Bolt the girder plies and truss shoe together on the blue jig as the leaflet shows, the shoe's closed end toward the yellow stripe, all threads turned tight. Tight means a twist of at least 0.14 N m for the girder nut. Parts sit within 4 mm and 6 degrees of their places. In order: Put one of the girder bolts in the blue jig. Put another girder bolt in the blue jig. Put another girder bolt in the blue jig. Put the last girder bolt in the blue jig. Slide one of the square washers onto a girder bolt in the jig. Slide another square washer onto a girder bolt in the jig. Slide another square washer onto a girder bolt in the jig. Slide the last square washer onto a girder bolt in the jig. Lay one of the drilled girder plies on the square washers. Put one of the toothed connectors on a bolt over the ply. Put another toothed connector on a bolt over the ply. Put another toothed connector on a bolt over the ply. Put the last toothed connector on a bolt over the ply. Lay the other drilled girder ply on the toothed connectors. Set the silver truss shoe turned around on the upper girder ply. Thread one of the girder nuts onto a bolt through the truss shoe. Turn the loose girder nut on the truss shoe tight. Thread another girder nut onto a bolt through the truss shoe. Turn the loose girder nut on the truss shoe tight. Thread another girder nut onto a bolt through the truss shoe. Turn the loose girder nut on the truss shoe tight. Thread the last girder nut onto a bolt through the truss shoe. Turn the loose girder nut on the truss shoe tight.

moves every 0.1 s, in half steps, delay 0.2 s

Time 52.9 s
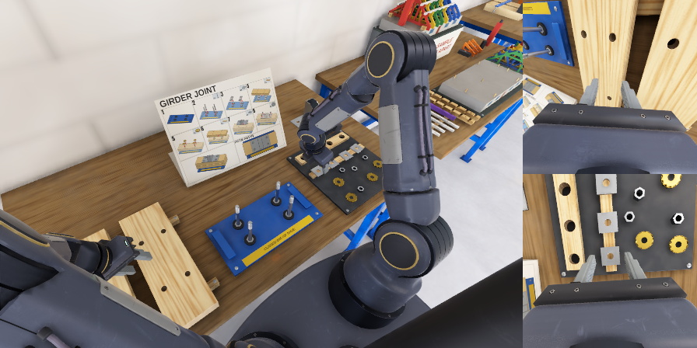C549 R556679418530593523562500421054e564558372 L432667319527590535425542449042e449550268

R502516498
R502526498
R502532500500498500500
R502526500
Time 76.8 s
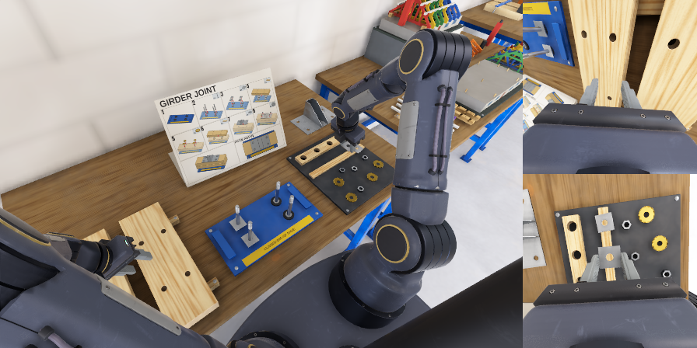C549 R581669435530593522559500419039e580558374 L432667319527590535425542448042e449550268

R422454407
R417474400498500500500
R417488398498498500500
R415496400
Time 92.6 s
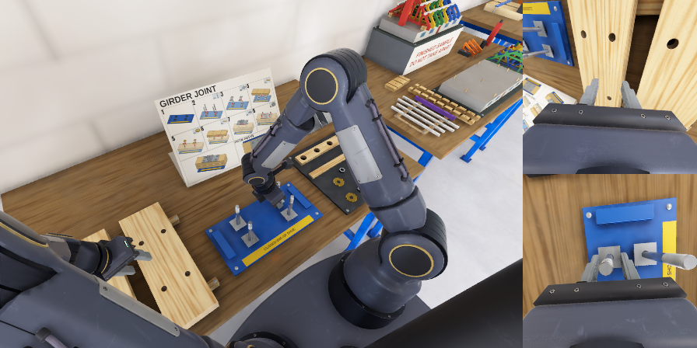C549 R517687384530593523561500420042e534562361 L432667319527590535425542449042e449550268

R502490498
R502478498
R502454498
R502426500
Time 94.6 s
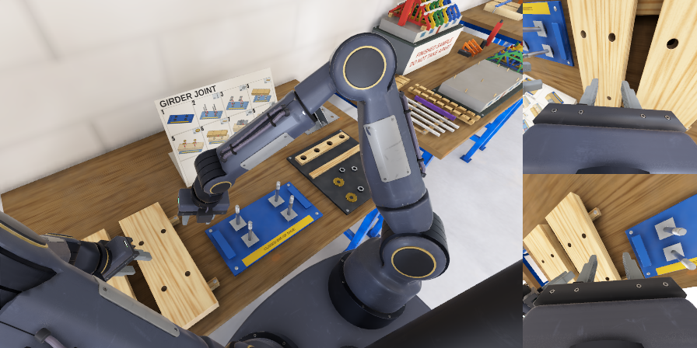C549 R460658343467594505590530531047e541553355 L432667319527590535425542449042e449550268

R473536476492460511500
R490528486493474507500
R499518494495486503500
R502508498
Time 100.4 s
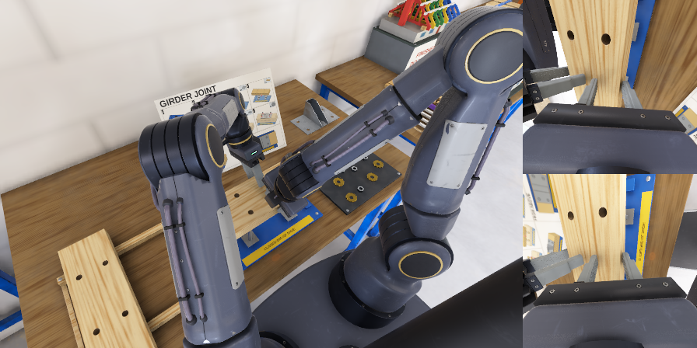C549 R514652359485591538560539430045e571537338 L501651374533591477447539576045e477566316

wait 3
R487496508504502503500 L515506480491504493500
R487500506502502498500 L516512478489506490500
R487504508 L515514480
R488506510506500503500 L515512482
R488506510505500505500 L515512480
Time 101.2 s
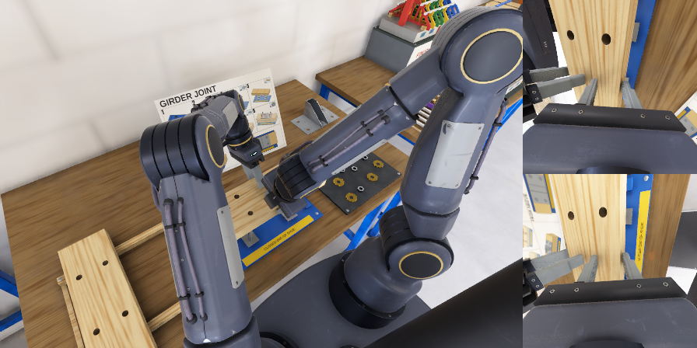C549 R513653358487592537560537429045e569537339 L501652374534591475449540576045e476567317

R488504510 L515512480
R488500512 L515508482
hold
hold
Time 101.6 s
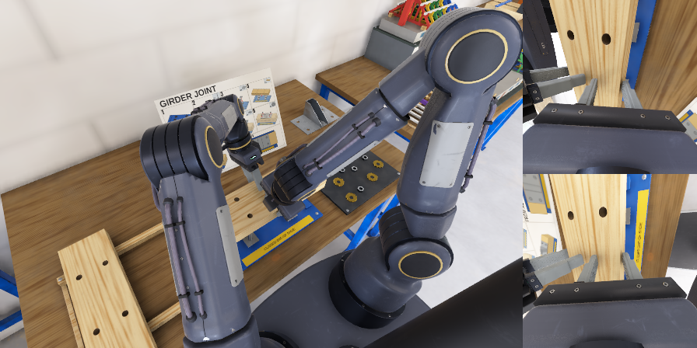C549 R513656358488592536560536429045e566538340 L501655374535590475449541576045e476568318

hold
R488506510 L515512480
R488522510 L515528480
R488538512 L513546482e489530519
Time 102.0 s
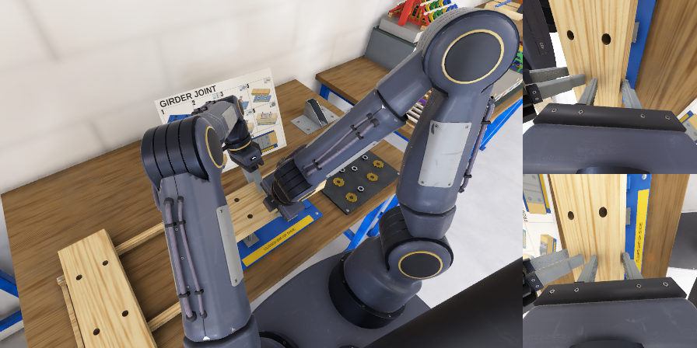C549 R513656358488592536560536429045e566538340 L501656374535590475449541576045e476568318

R488548512 L515556482
R488554510 L515562480
R488552510 L515560480
R488542510e432528497 L515550480
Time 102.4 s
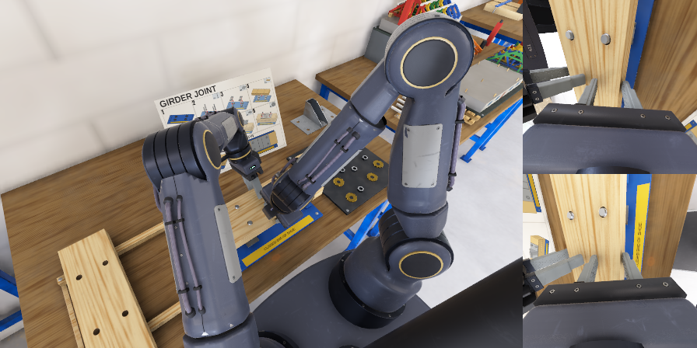C549 R513667359488592536560536429045e555541341 L501666374535590475449541576045e475573321

R488530510 L515538482493502495500
R488520512 L515526482
R488510512 L515516482
R488502512 L515508482
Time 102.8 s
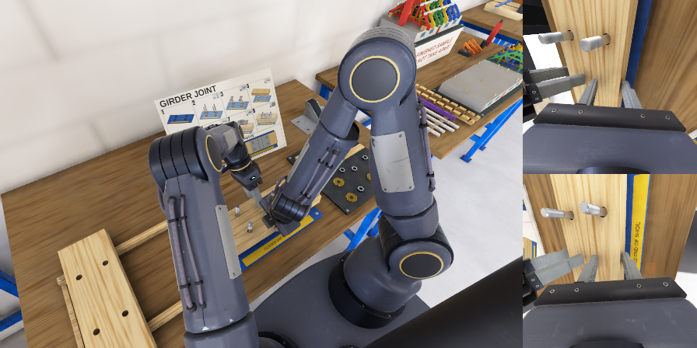C549 R513676358488592536560536429045e542546341 L501676374535590474449541576045e474578324

R488496512 L513504482
hold
hold
R498492502507500505510 L505500495
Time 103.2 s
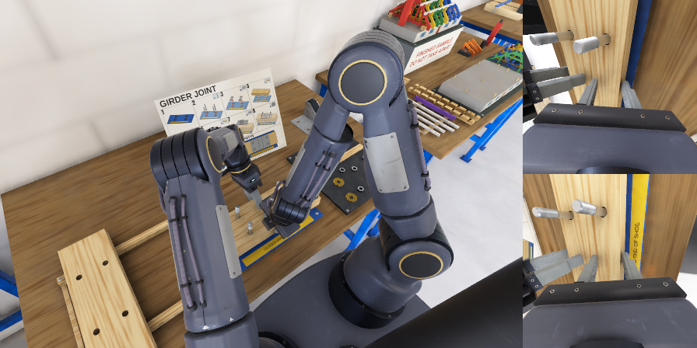C549 R513678358488592536560536429045e539548342 L501677374535590475449541576044e474579324

R506490491507500505504 L495498505
R506480489 L495486505
R503464492502500500500 L495466503
R501434504 L499432496
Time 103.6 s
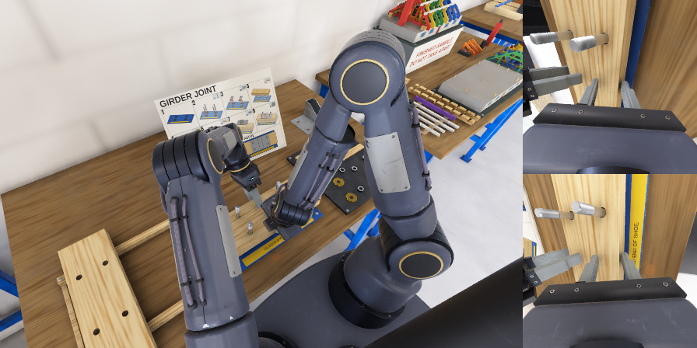C549 R514677357487591538560538430042e539548341 L501677375537589472451544575042e474582326

R503408517 L491408491500496500500
R516410553494500499500 L466406470500486500500
R528432595488500496500 L437424448500474500500
R541460626487500494500 L412454429500462500500
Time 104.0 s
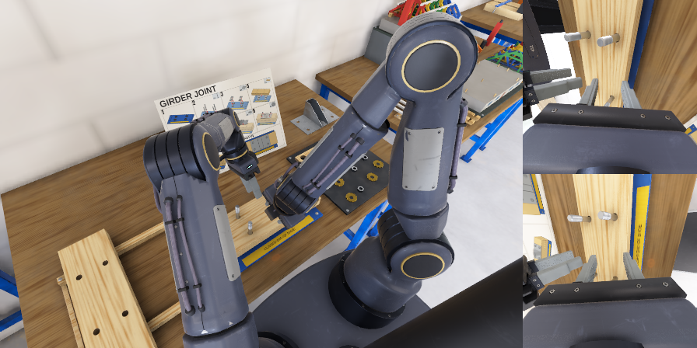C549 R515662359486591538560538430049e555540338 L499663374537589473449544574042e474575322

R553486630487498494500 L403482420498458500500
R568498620487498494500 L398496415498456502500
R581498606486500496500 L402498418500458502500e450464419
R598500584486500496500 L404498418500458500500e454472420
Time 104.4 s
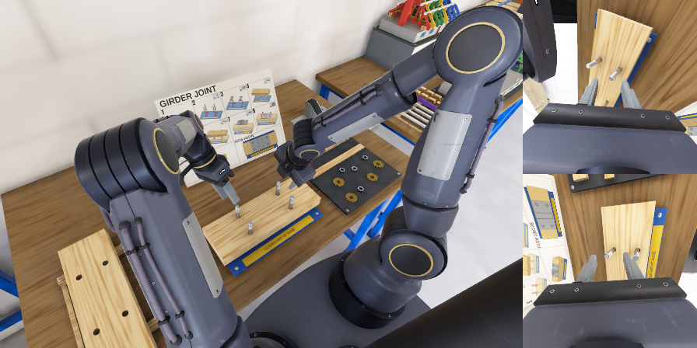C549 R524656385490595528561529426049e575540346 L481655359543589483431545557042e464561306

R611504568487498494500 L400500417500458500500e461476423
R629516553485498494500 L396500415500458502500e469480426
R632532537485498494500 L400498417500458502500e474484431
R626556522483500493500 L400498417498458502500
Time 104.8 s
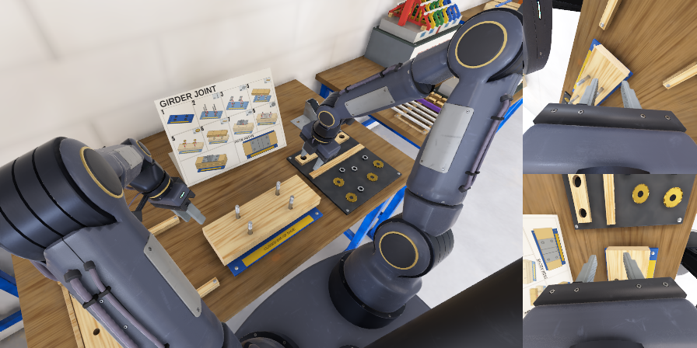C549 R545657403493598518562518423049e585542352 L460655342546589498417544533042e455554288

R611578513483500493500 L396500417498458502500
R576586506485500494500 L397500419500458502500
R542578501489498494500 L399500419500458500500
R519556497493500495500 L398500417500458500500
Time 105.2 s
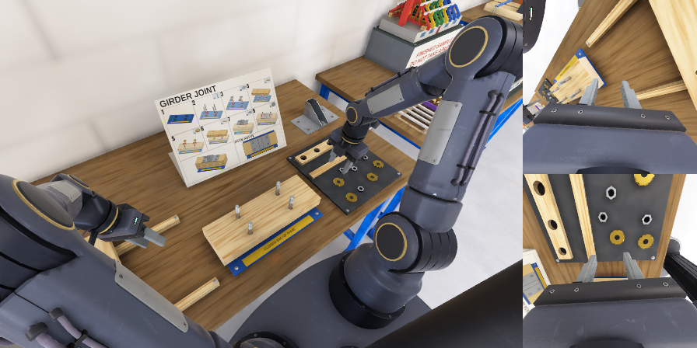C549 R570670408497600505562506422049e591548359 L439655325544589511410543506042e451551274

R507536497496500497500 L396504417500456502500
R502516498 L399512419500454502500
L403522422500452502500
L419536435500456502500
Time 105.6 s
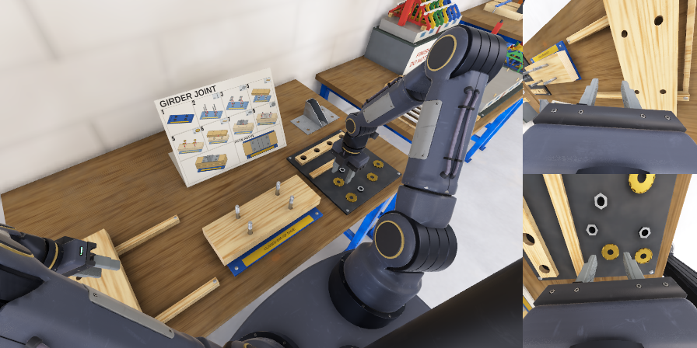C549 R573681408500600500562500422049e590555369 L417656308538589524413543477042e447551265

L442544455500462502500
L468540475498474502500
L487530490500484500500
L498516498
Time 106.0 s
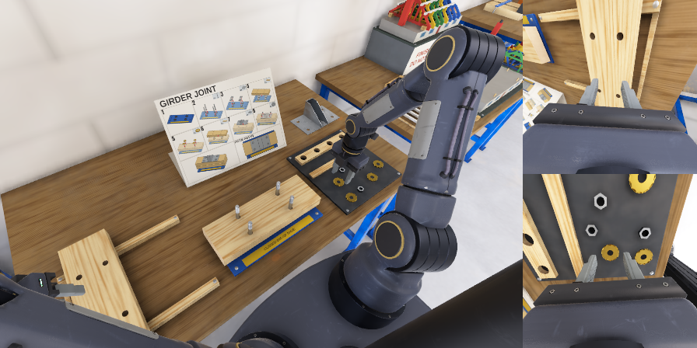C549 R573681408500600500562500422049e590555370 L402664296528590534423542452042e441556261

hold
L502500500500500502500
L502498500
hold
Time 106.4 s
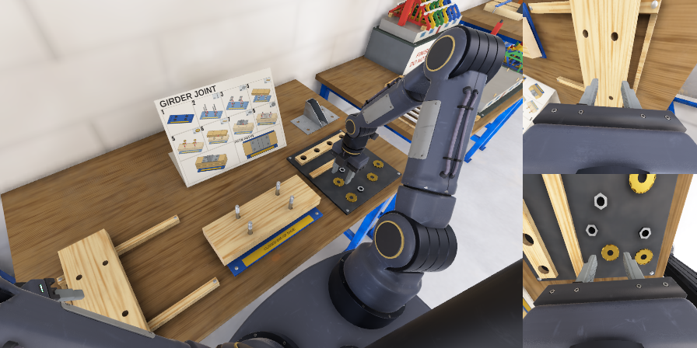C549 R573681408500600500562500422049e590555370 L401667295527590535425543449042e438558262

hold
R500506498
R500514498
R500524498
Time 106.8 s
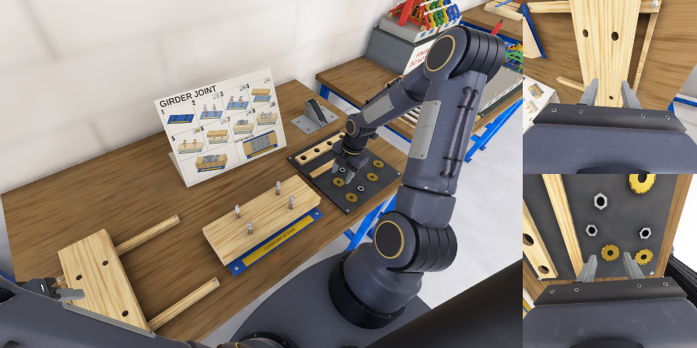C549 R573681408500600500562500422049e590555370 L401667296526590535425542449042e439558262

R500528498
R500524498
R500516498
R500508498500500500500
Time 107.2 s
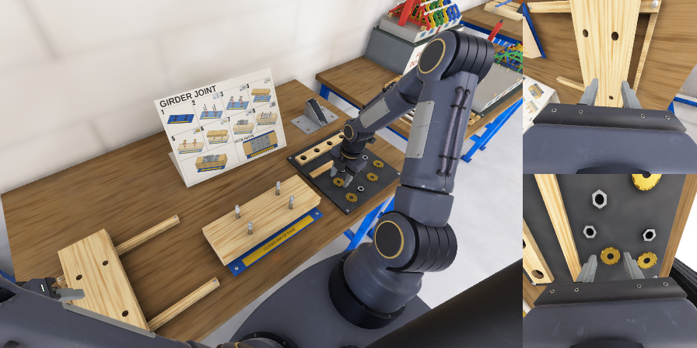C549 R573686407500600500562500422049e589558373 L401667296526590535425542449042e439558262

hold
hold
hold
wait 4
R500498498500500500460
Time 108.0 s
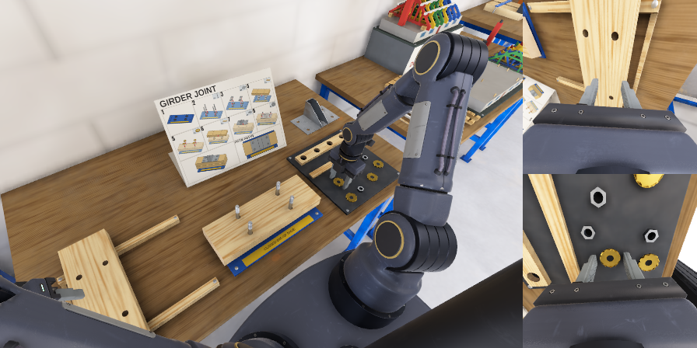C549 R573688407500600500562500422049e588560375 L401667296526590535425542449042e439558262

R500498498500500500460
R500500498500500500460
hold
R502498500500500500460
R502498500
R500492500
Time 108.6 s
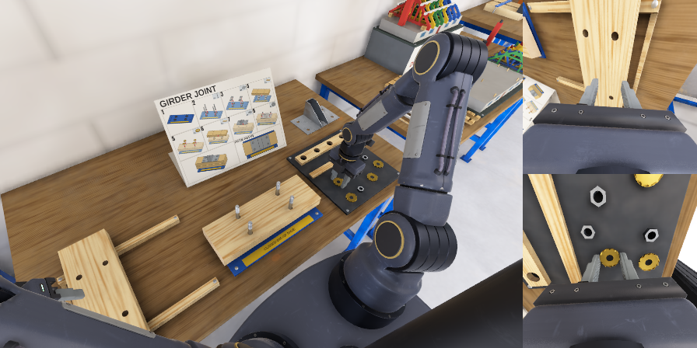C549 R573688407500600500562500422036e588560375 L401667296526590535425542449042e439558262

R500478498
R498452498
R495424495
R480404489
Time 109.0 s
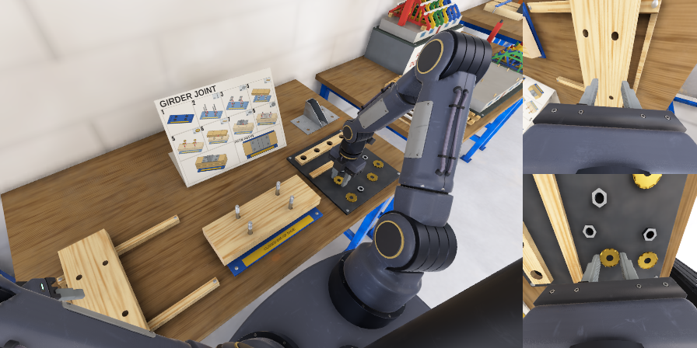C549 R573685407500600500562500422036e588558373 L401667296526590535425542449042e439558262

R461392480
R436400470
R415422458
R401450448
